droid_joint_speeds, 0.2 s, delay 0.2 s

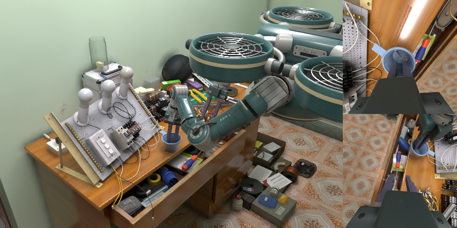R joints 48 13 -55 102 -120 86 147, 315 69 211, 4 52 -85, 98 16 14, 32. L joints 37 34 -35 98 -139 107 153, 370 236 151, 10 9 -99, -85 -51 -13, 14. Torso joints 494. Camera -317 1025 909, 56 -65 -51, -75 -66 0

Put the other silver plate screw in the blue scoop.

[-0.01, 0.01, -0.01, 0.00, -0.01, -0.01, 0.00, 0.59, -0.30, 0.64, 0.52, 0.80, 0.77, -0.34, 0.16, 0.82, 0.005]
